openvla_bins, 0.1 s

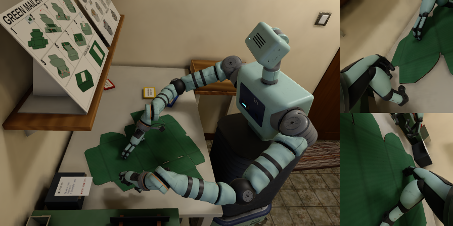R -167 171 1075, -26 68 69, -52 50 -69, 81, tips 11 -32 88, 17 111 89, 2 111 90. L -158 284 891, -30 67 68, 86 49 -11, 29, tips 13 -11 90, 13 -68 91, 5 -37 63. Base. Camera 824, 8 -77 -64

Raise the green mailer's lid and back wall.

128 128 128 128 128 128 255 128 128 128 128 128 128 128 128 128 127 128 128 128 128 128 91 128 128 128 128 128 128 128 128 128 128 128 128
